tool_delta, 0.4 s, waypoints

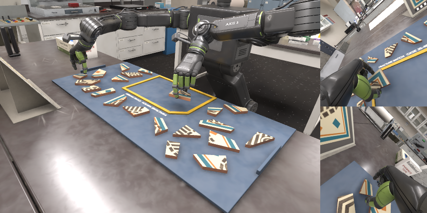R -361 347 944, -1 100 2, -79 -2 62, 37, tips 15 11 124, 15 82 125, 6 43 74, -10 40 66, -21 39 60. L 82 328 683, -3 100 -6, 54 7 84, 29, tips 15 -16 124, 15 -76 125, 6 -45 63, -10 -43 56, -22 -42 51. Base. Camera 399, 1 49 87, 100 -2 0

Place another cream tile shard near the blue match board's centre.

R500501500500500500499t500500500i500500500m500500499r500500499l500500499 L656513499504503525485t501487498i501512498m500501500r500500500l500500500 B500500500
